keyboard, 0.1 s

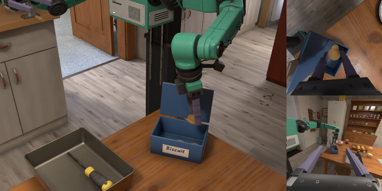R -349 293 1049, 86 10 -50, -50 0 -87, 80. L 153 534 749, 19 98 4, 20 0 -98, 41. Camera 663, 0 53 85, 100 0 0

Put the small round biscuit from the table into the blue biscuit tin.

L> d1 f11 x2
